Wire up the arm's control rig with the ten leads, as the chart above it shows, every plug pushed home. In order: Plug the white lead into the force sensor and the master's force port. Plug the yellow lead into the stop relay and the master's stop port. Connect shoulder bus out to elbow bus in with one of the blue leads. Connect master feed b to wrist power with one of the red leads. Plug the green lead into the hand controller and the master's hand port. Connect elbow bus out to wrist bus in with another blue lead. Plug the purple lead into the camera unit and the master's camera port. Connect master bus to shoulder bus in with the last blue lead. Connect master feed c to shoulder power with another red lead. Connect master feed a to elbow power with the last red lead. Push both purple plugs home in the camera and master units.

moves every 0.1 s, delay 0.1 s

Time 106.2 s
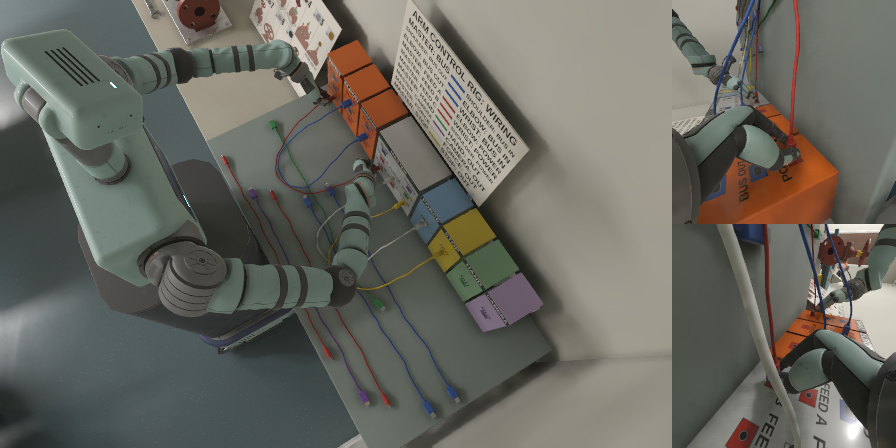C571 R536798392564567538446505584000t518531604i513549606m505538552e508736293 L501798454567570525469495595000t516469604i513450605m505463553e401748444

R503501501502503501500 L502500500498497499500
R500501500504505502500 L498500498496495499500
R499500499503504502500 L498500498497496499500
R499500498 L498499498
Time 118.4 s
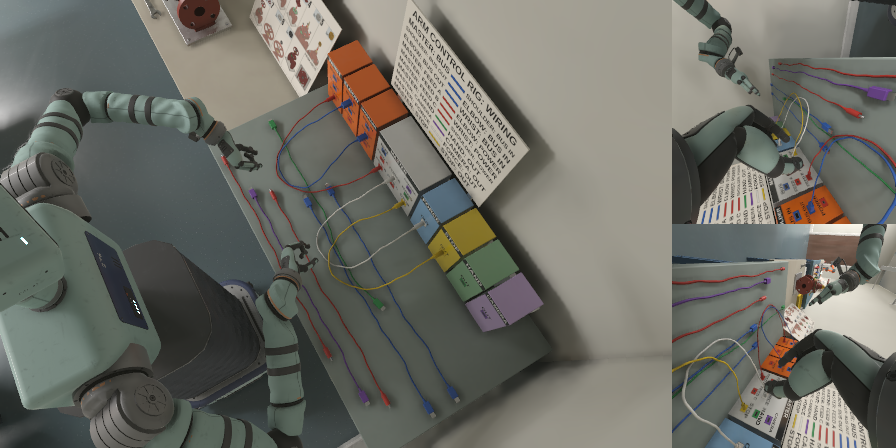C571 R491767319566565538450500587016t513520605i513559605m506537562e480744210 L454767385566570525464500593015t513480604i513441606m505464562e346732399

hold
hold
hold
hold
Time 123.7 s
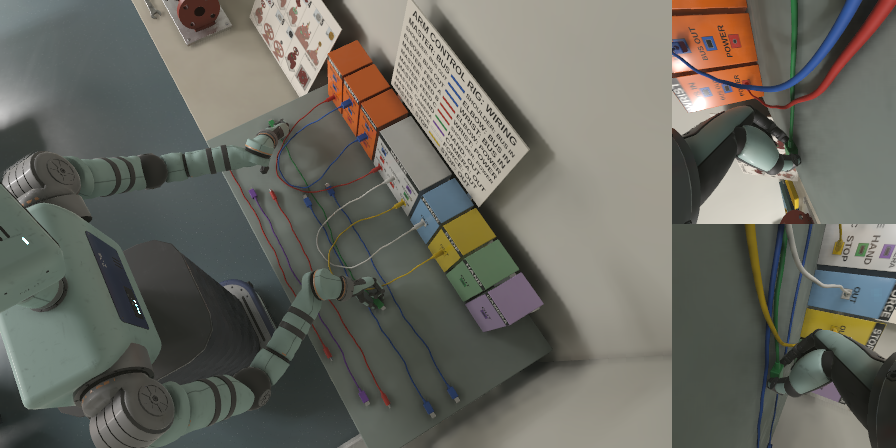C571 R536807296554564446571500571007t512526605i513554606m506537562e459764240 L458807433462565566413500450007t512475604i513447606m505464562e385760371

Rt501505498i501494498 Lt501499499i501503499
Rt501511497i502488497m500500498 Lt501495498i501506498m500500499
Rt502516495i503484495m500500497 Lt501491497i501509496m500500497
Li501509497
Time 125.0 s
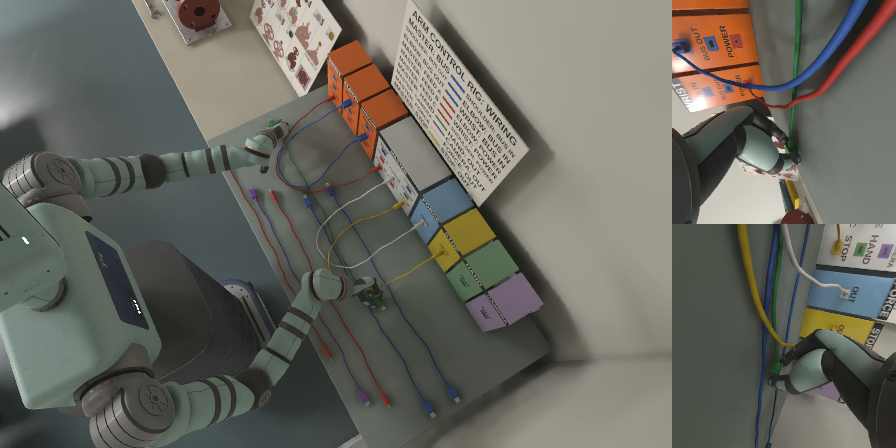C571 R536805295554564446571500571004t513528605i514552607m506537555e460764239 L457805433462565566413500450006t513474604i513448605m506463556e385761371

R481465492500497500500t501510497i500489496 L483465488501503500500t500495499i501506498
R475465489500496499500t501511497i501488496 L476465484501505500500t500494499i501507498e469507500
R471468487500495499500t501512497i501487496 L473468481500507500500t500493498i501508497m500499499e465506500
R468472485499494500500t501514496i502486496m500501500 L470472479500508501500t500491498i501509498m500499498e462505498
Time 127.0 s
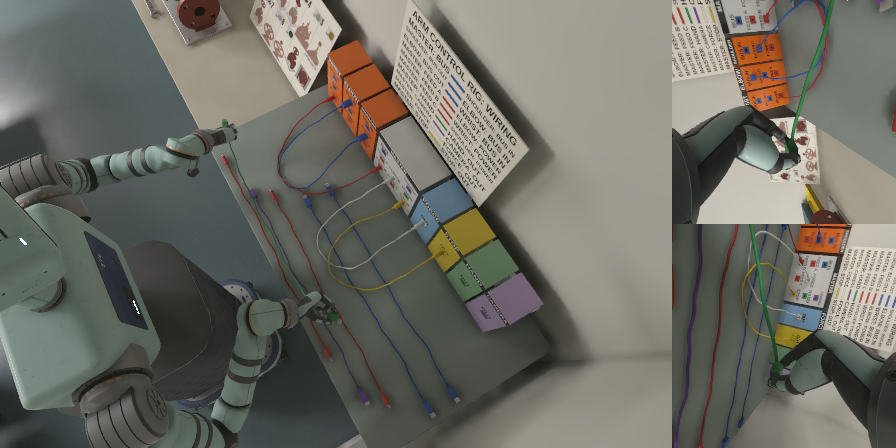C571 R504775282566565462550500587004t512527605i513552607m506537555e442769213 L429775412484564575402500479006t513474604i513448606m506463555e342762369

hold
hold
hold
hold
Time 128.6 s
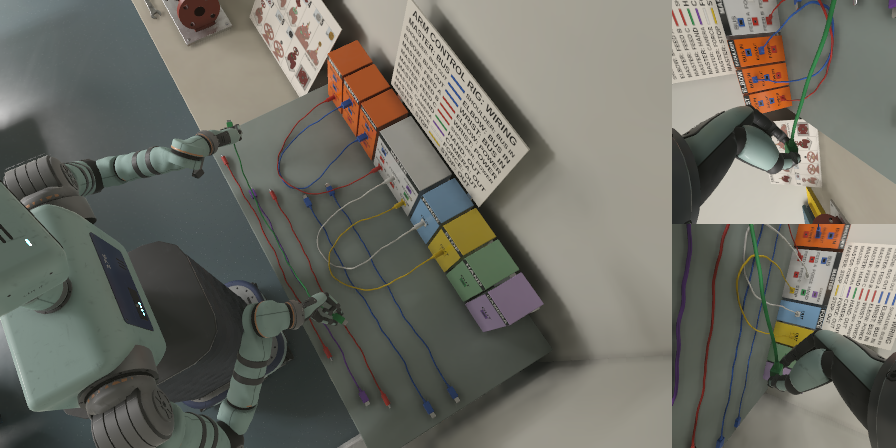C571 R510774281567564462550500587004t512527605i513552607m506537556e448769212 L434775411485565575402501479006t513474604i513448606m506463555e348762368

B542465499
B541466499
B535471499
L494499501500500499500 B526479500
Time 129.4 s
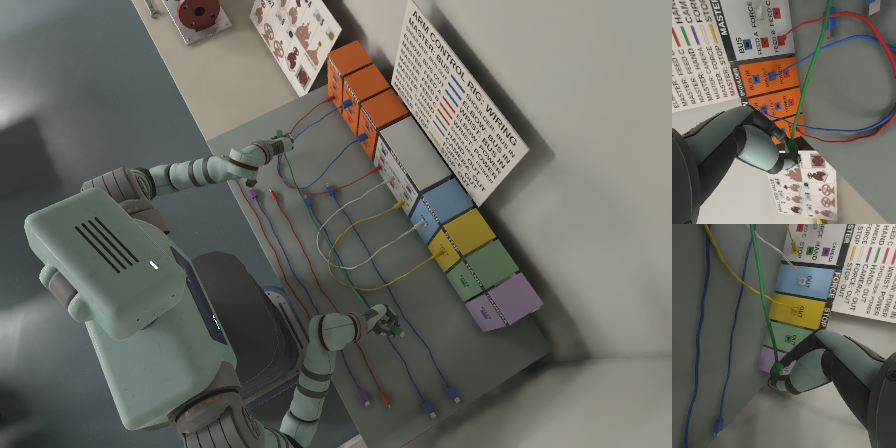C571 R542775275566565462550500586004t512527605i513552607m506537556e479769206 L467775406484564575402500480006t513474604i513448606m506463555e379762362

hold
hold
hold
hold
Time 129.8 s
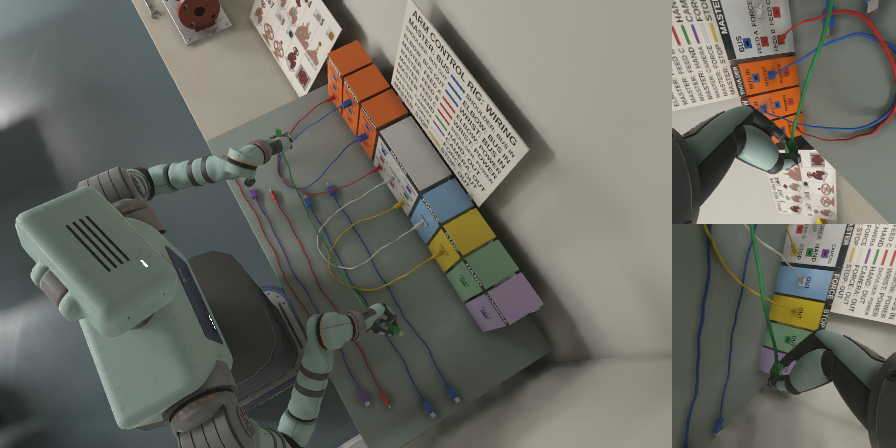C571 R542776275566565461550500586004t512527605i513552607m506537556e479769206 L467776406484564575402500480006t513474604i513448606m506463555e380762363

Lt499496499
hold
hold
hold
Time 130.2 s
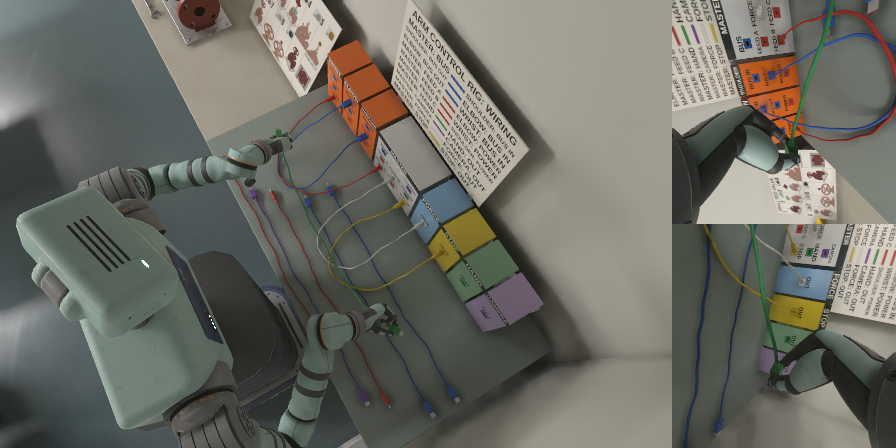C571 R541775275566565461550500586004t512527605i513552607m506537556e479769206 L467775406485564575402500480006t512474604i513448606m506463555e380762362

hold
R505497499499497502500 L508497493499504501500
R510495499498493505500 L517495486498508502500
R515494498497490508500 L525493481497512504500
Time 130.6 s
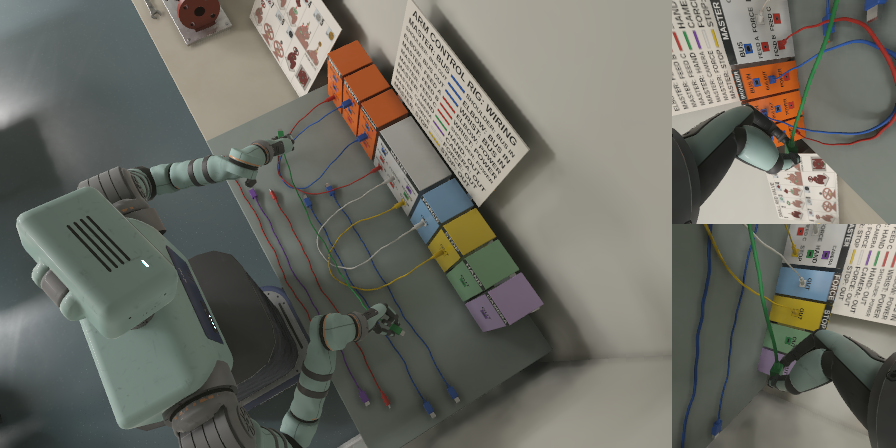C571 R544775275566566464546503589004t512527605i513552607m506537556e482768205 L471775403488565575401498486006t512474604i513448606m506463555e383762364

R519493498496488510500 L530492477496515504500
R521492498496487511500t501510497i502489496 L532492475495517504500t501496499i501506498
R520492498496487511500t501511497i502488496 L533492475495517505500t501495499i501507498
R519492498496487510500t501512497i502487496m500501499 L533492475495517505500t501493498i501508497m500500499
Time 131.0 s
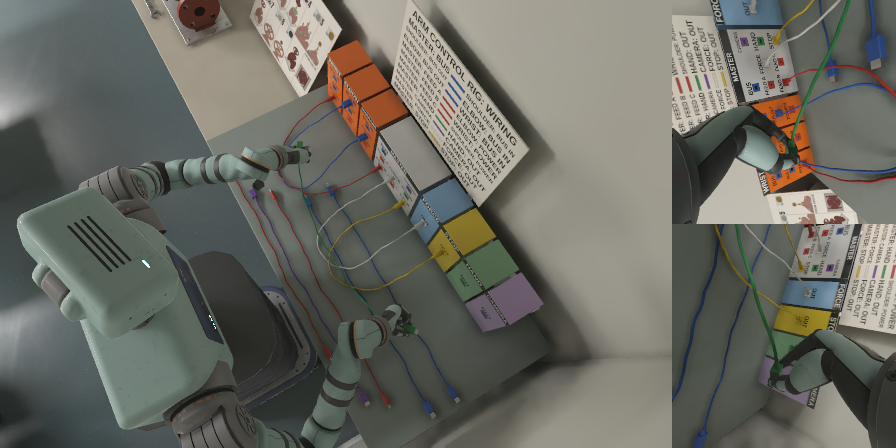C571 R552773275561574471527515595004t512527605i513552606m506537556e494762204 L485772393500570572401491510006t512474604i513449605m506463556e394761368

R519492499497487510500t501514496i502486496m500501498 L532493474495517504500t501492498m500500498
R518494502498486508500t501515495i502485495 L532496475496517502500t501490497i501509497
R517498505500485504500m500500498 L532499476497517500500t501489497i501510497
R515502509502484501500 L532502477498517499500m500500499
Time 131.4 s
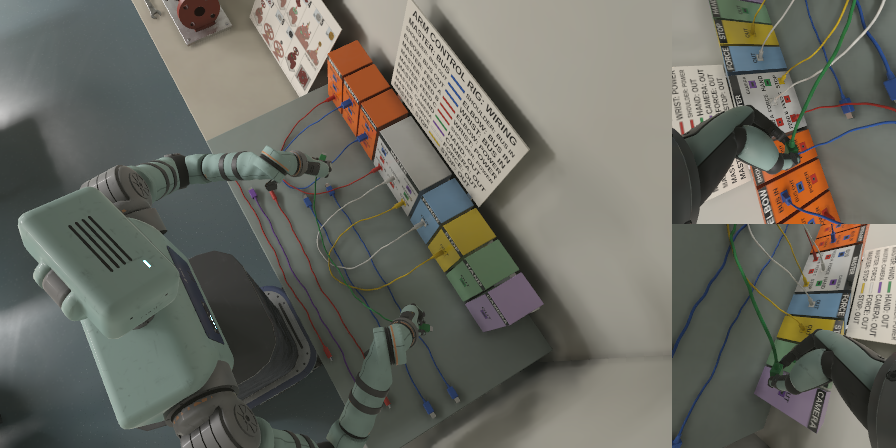C571 R561771276557580481504521598004t512527605i513552606m506538554e504755202 L501771382515573566407488535005t512474604i513449605m506463554e405759372

R514504512504484499500 L532504478499518498500i502510497
R514505513505483498500 L532505478499518498500
R514506513505483497500 L532505478499518498500
R514507513506484497500 L532505479500518497500
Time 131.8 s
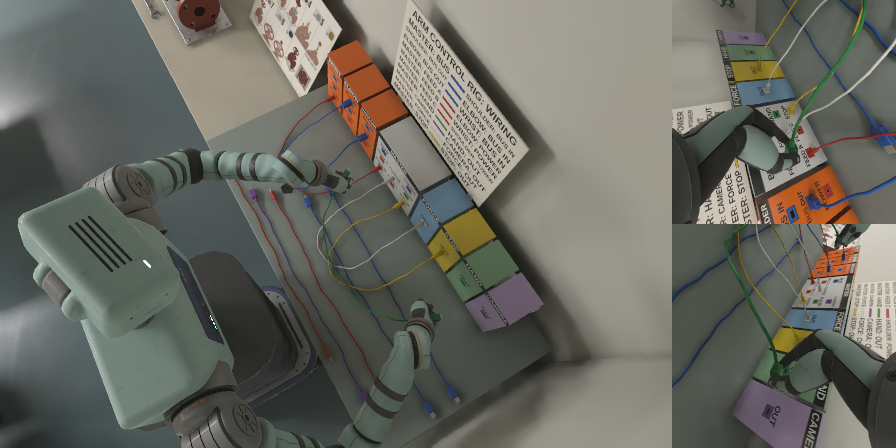C571 R568774283562579501480515597004t512527605i513551606m506537553e508752202 L516774372533574559419490558005t512474604i514449605m506463553e415756374

R513508514506484497500 L532506479499518497500
R512509516508485496500 L531508480499518497500
R510512518510487496500 L531510482498518495500
R509513518511488496500 L531513484498517494500
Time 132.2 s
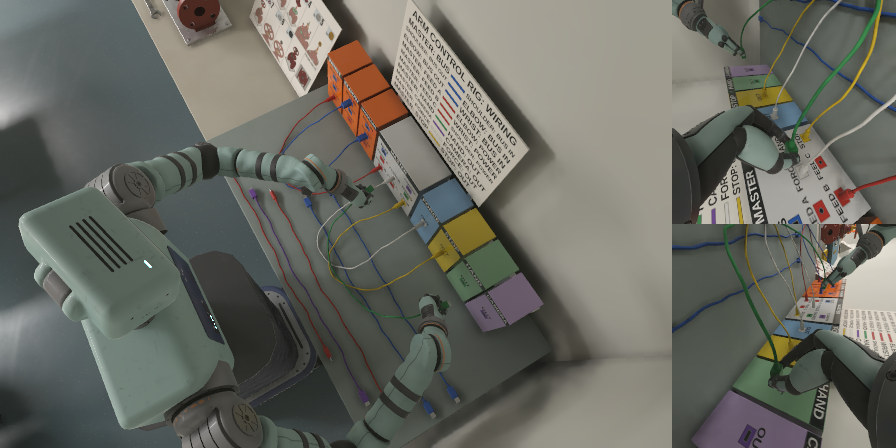C571 R573778289563575521461507592004t512527605i513551606m506537553e510751204 L529777364549572549435492576005t512474604i514449605m506463553e423753375

R509514518511489496500 L530514488498515494500
R509513516509492497500 L525513493498512495500
R509510513506495498500 L520511498498508496500
R508507509 L514508502t502490497
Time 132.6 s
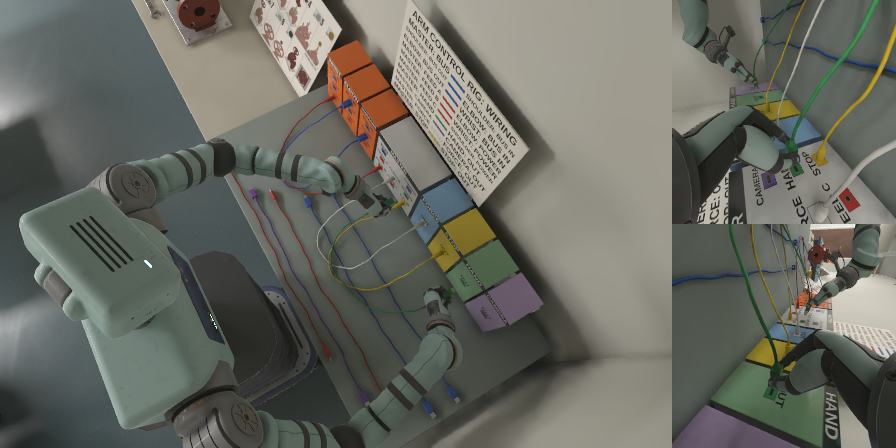C571 R578784298561568541448495585004t511527605i513551606m506537553e511753214 L544784359563569535452499588005t512474604i514449605m506463553e434747375

R506504505t503511497i502488496 L508504504500501499500
R503501502i502490497 L503500502500500499500t502492498i500509497
R500499500t502509498i501491498m499500501 L500499500t502495499i500505498
Rm499500502 L499499500t501496499i500504499m500500501
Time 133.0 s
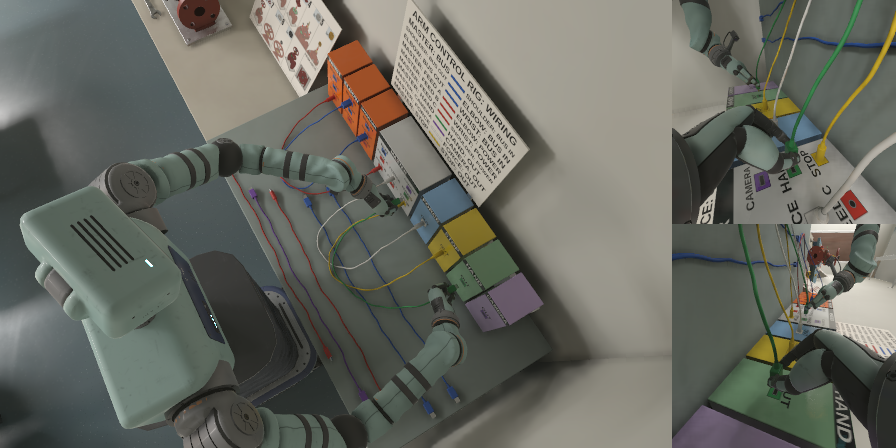C571 R581786300561567542447495585005t513527605i513552606m506537553e512753216 L546786360564568534453500588005t513474604i513449605m506463553e437746374

Ri501491497 Lm500500502
Rm500500502
Lm500500502
hold
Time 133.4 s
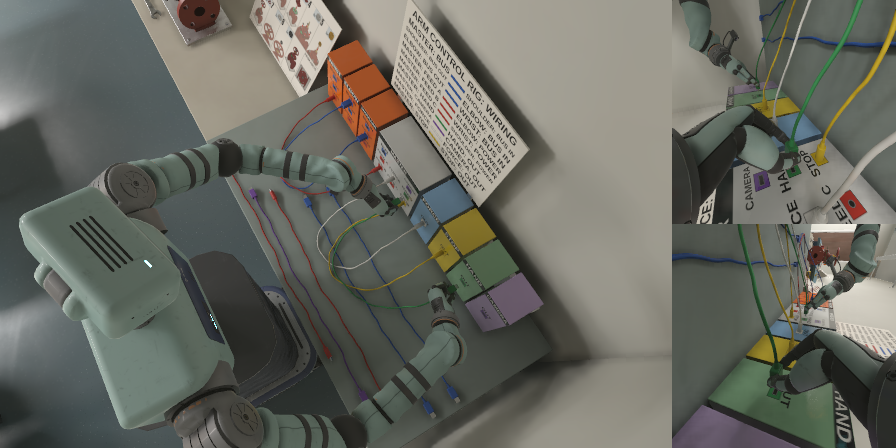C571 R581786300561567541448495585005t513527605i513552606m505537555e512753216 L546786361564568534453500588006t513474604i513448605m506463555e437746374

hold
hold
R501498502 L501498501500501502500
R505499504499500499500 L504498503501501504500
R506499505498500499500 L505499505501501505500
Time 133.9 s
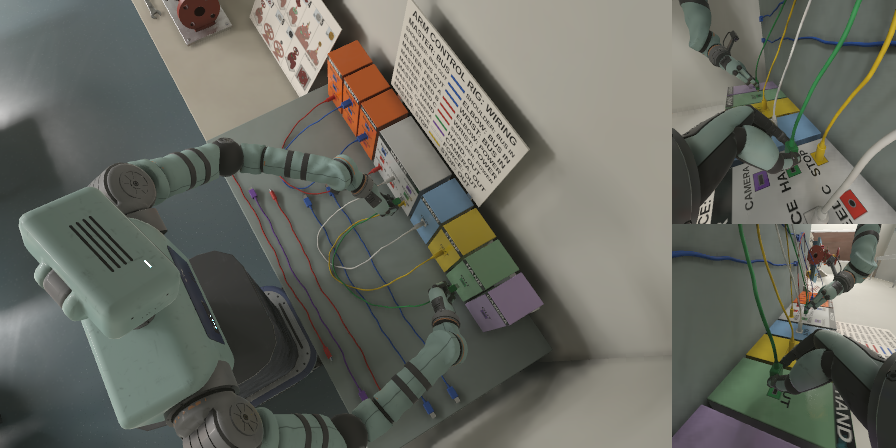C571 R581786300561567541448496585005t513527605i513552606m505537556e512753217 L547786361563570534454499589006t513474604i513448605m506463556e438746374

R506499504497500499500 L505499505500501504500
R505498503 L504497503500501502500
R503497503 L502497502
R501498502 L501497501
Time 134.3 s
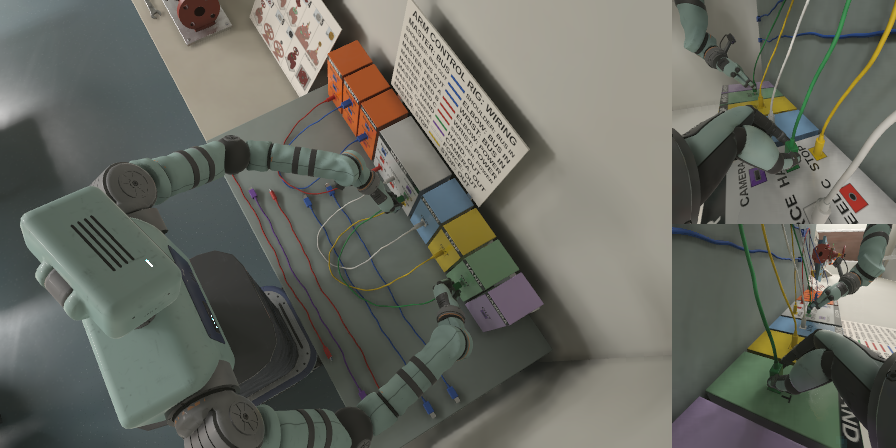C571 R584786302562568539447499585005t513527605i513552606m505537556e514751220 L549786363560573533455496589006t513474604i513448605m506463556e442743374

R501498501 L501498502
R502498501t499511497i501490497
Rt499512497i502489497 L501499500t499496499i501506498
Rt499513496i502488496m500500499
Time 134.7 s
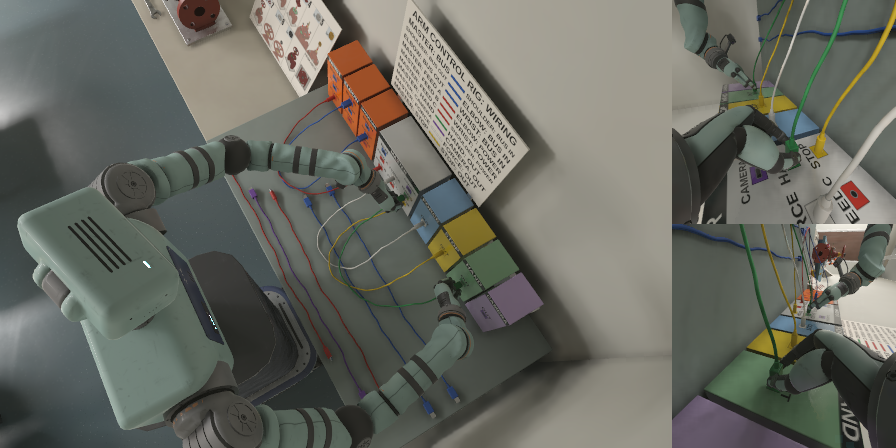C571 R585786302562568539447499585005t513527605i513552606m505537556e515750221 L550786363560572533455496589006t514474604i513448605m506463556e443742374

Rt499514496i502487496m500500498 Lt498495499i501507498
Rt499514495i502485495 Lt498493498i501507498m500500499
Rt500518493i503482493 L500499501t499489497i502511497
R501499502t502528488i506472487 L501499501501501500500t500479492i503519492
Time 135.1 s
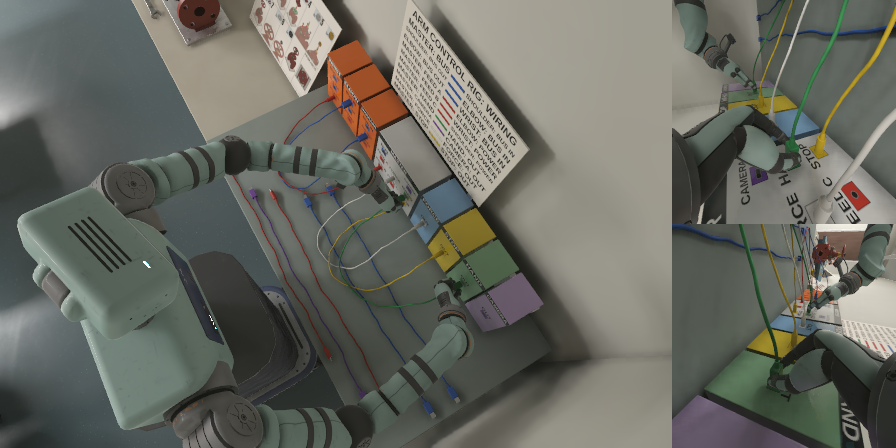C571 R585786302562568539447499585004t513527605i513552606m505537554e515750221 L550786363560572533455496589006t514474604i513449605m506463555e443742374

R503499502499499499500t503536481i507465480 L503499502t502469485i506529484
R504499502498498499500t503536481 L504499503501501501500t503468484i507530482m500500499
R505499503498498499500m500500499 L504499504502502501500i506531482
R506500504499498499500i507465479 L505500504502502501500t502469485m500500498
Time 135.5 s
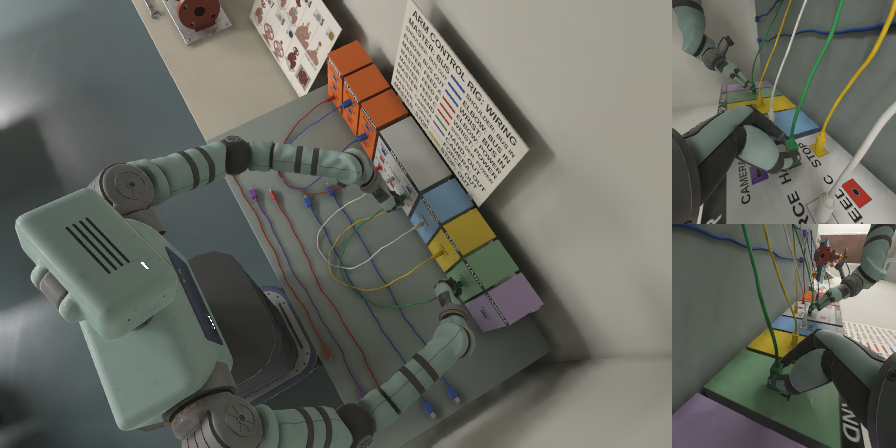C571 R586786303562568539446501584003t514528605i514551606m505537554e516749223 L551786364560572534457494590004t515472604i513450605m506463554e445741373

R507500504499499498500 L506501505501502501500
R507500505498499499500 L506501506501502501500i506531482
R508500505498499499500 L507500506
R506500505 L507500505501500500500
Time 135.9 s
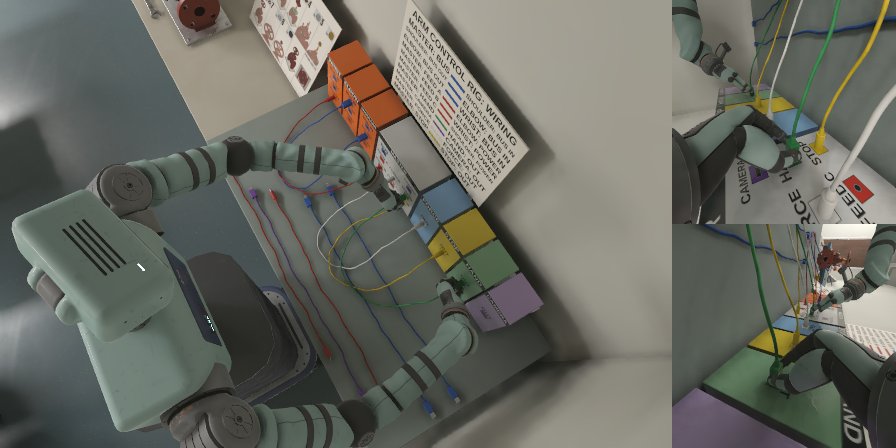C571 R587786303562568539444503583003t514528605i513551606m505537553e517748225 L551786364560573533460492591004t516472604i514450605m506463553e447740373

R504500504 L505501503
R504500503 L503500504
R505500502 L502500505t499469484
hold
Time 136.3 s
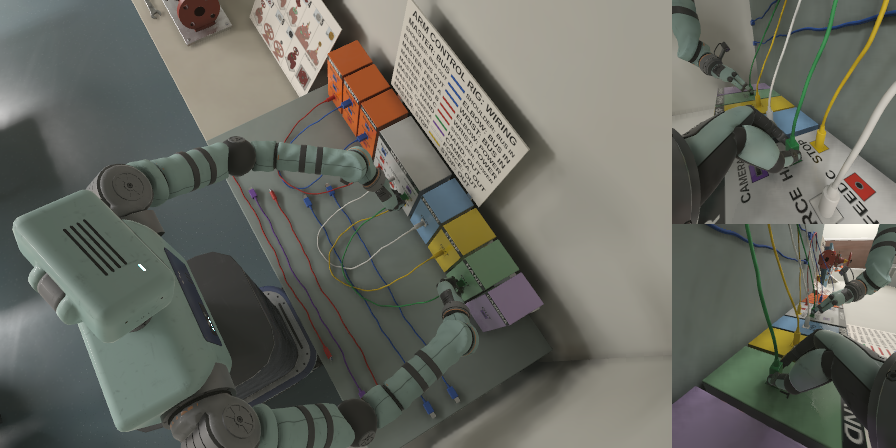C571 R587786303562568539444504583003t515529605i513551606m505537553e518748225 L552786364560572533460491591003t516472604i513450605m506463553e447739372

R504500503 L503501504
hold
L503500503
R501500502502502501500 L501500501498497499500t498470485
R498499500505505503500 L498499499496495498500
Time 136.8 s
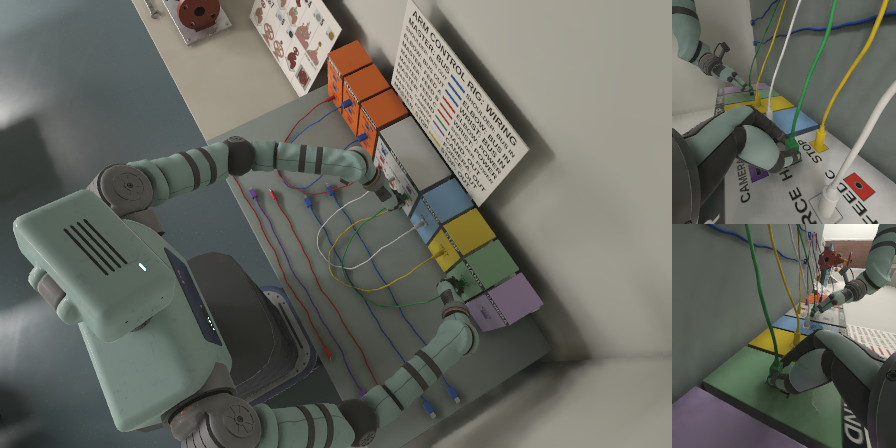C571 R587786303562568539445503583003t514528605i513551606m505537553e517748225 L552786364560573534458493591003t515472604i513450605m506463553e446740373

R497499499 L497499498497496498500
R497498499 L497499498
hold
hold
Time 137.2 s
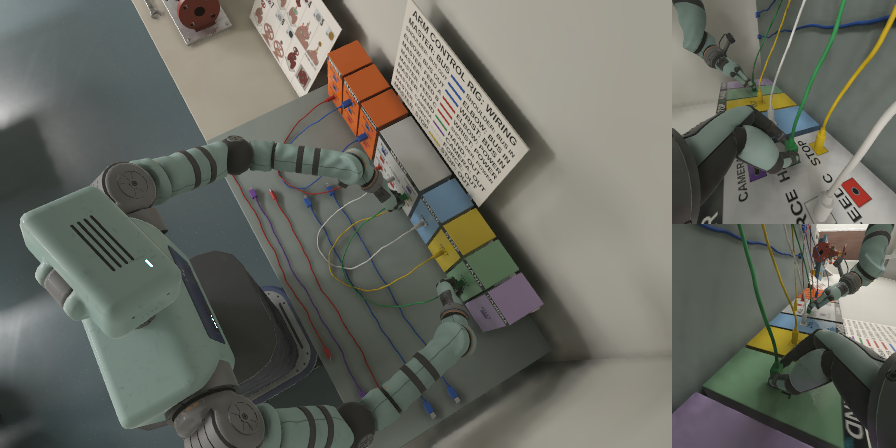C571 R586786303562568539448499585003t513528605i513551606m505537553e516750223 L551786364560572534455496589004t512472604i513450605m506463553e444741373

Rt500519493i503480492 L499498500501501500500
Rt501500500i500499500 L501498501501502501500
Rt500499500i499501500 L502498502502503501500
Rt500499500i499501500 L503499503502503501500
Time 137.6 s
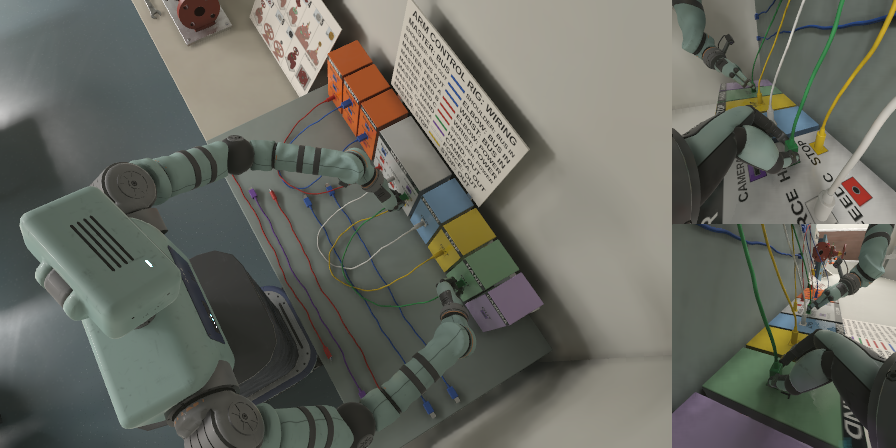C571 R586786303562568539447499585006t513526605i514553607m505537553e516750223 L552786364560573533457494590004t513472604i513450605m506463553e445741373

Rt500499499i499502499 L504499504502502501500
Rt500498499i500502499 L505499505502502501500
Rt500493499i499508499m500500503 L505500506
Rm500499504 L504500506t503469484
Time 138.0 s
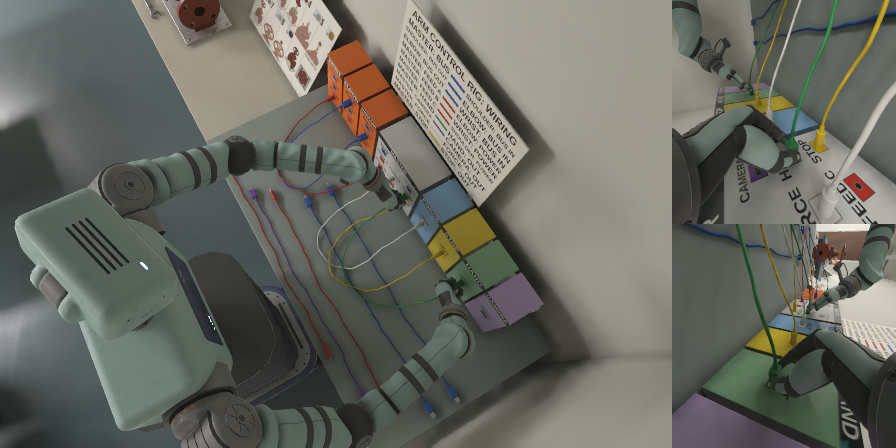C571 R586786303562567539447499585009t512525605i513554606m505537553e516750223 L552786364560573533460492591003t515472604i513450605m506463553e447740373

Rt500495500i500504500m500499507 L504499505
Rt500499500m500499506 L504499504
Rm500500505 L504500503
Ri500499500m500500502
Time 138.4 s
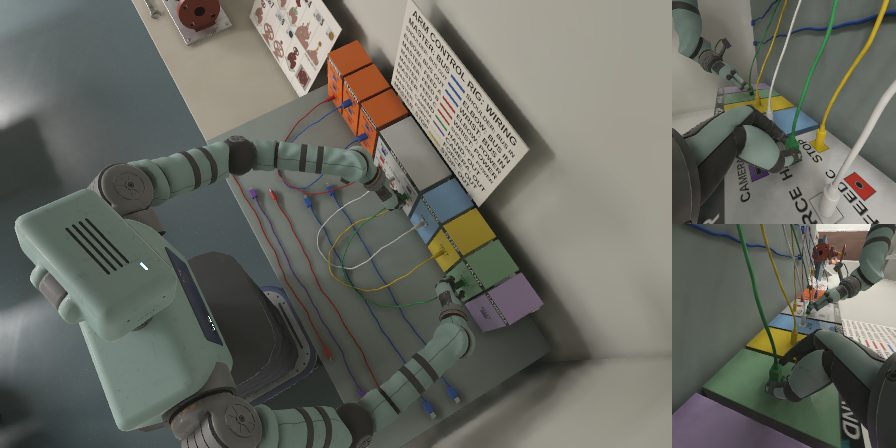C571 R586786303562567539447499585016t512519604i513560605m505536560e516750223 L552786365560573533460491591003t517472604i513450605m506463553e447739373

Rm500500502 L504501504
L504502504
Rm500501501 L503501505
L503500506
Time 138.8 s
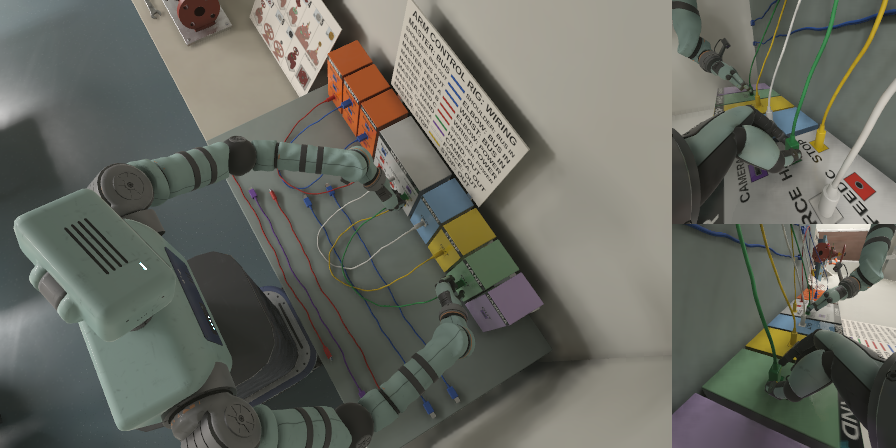C571 R586786303562567539447499585015t512519604i513559605m505536562e516750223 L552786364560573533460491591003t517472604i513450605m506463553e448739372

L504500505
hold
hold
L503500504
L501500501498497498500
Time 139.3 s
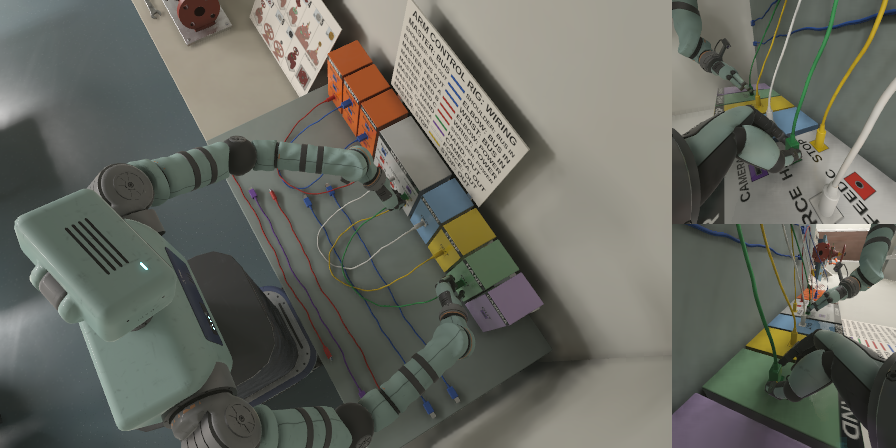C571 R586786303562567539447499585016t512519604i513559605m505537562e516750223 L552786365560573533460491591003t517472604i513449605m506463553e447739373

L498499499496494497500
L497499499
L497499499
hold
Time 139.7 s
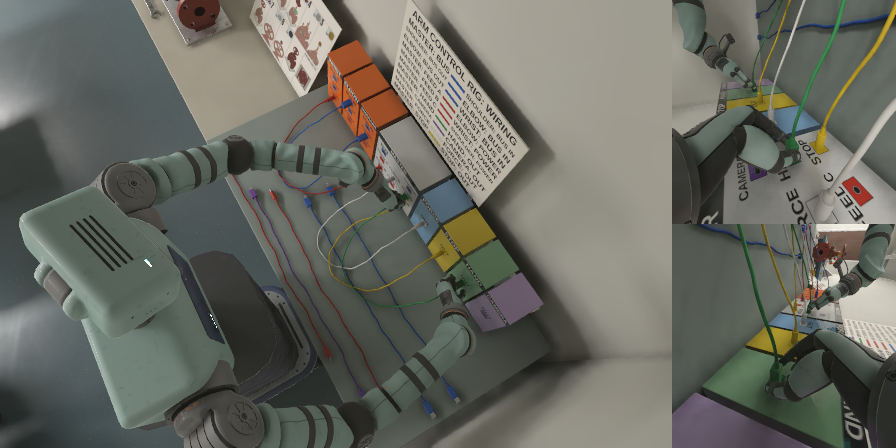C571 R586786303562568539447499585016t512519604i513559605m505537562e516750223 L552786364560573534455496589003t515472604i513449605m506463553e445741373

R498498499 Lt503472487i506529485
Lt502479491i504522490m500499499
Lt502484494i503516493
Lt501487496i502514495
Lt500495499i500505499m500501500
Lt500500499i500499500m500501501
Lt500501500
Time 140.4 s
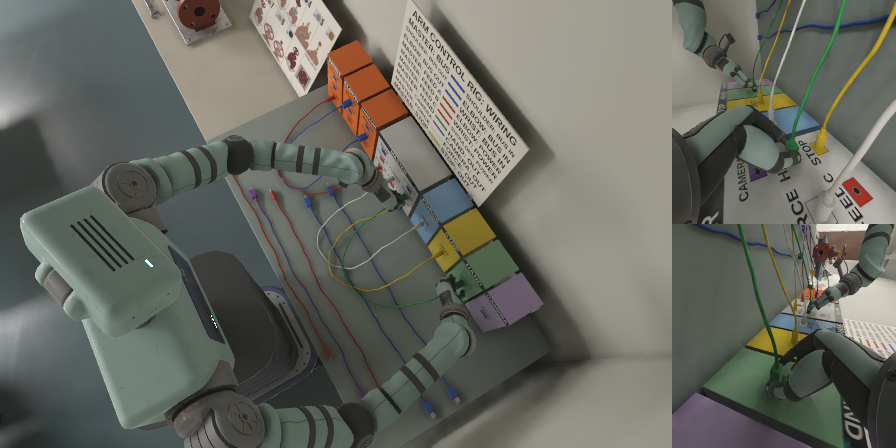C571 R586786303562568539447499585016t512519604i513559605m505537562e516750222 L552786364560572534455496589005t514474604i513449605m506462552e444741374

Li500499500
Lt501502500i500498500
Lt500505500i500495500m500500501
Lt500507500i500493500m500502503
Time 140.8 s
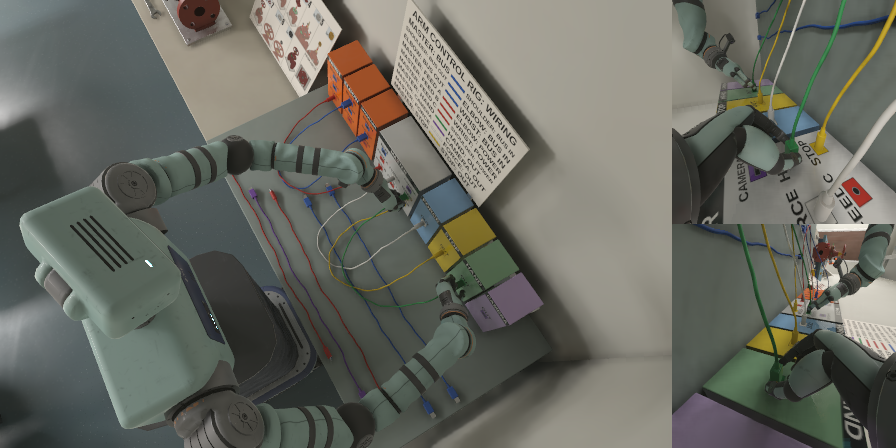C571 R586786303562568539447499585016t512519604i513559605m505537562e516750222 L551786364560572534455496589010t514476604i513445606m506463553e444741374

Lt499505500i500495500m500502506
Lt499502500i500498500m499501506
R497497499 L497497498m499500505
R489492494 L489492494m499499504
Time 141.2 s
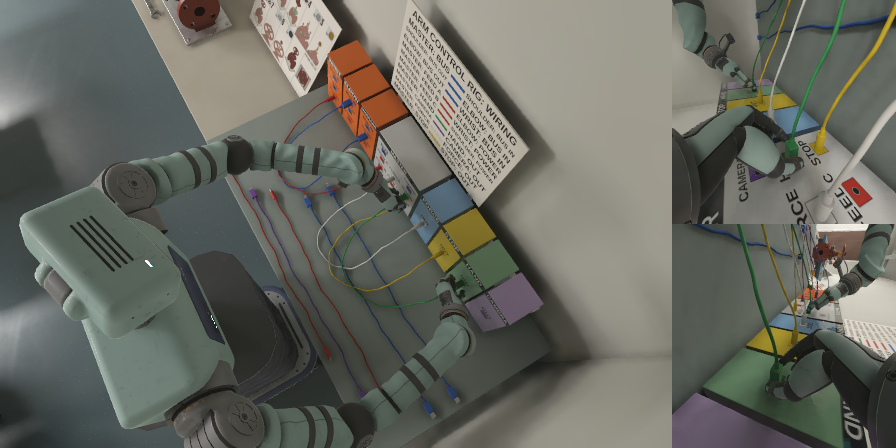C571 R586786303562568539447499585016t512519604i513559605m505537562e516750222 L551786364560572534455496589016t513481604i513441606m505465559e444741374

R479486488 L479486488m500499503
R469479483e486509469 L468480483
R463474479e484507464 L461474480
R462471476e485501462 L459471481
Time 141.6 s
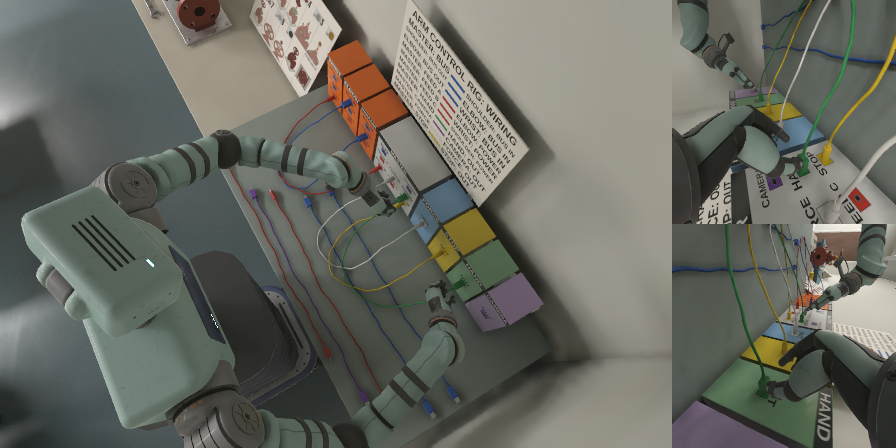C571 R574778296563567539448499585016t512519604i513559605m505537562e510753208 L539778357560572534455495589016t513481604i513441606m505464562e433744380

R466470476e488496464 L461470483
R473473479e491494471 L468474487
R480480484 L476480492
R490488492 L487489497
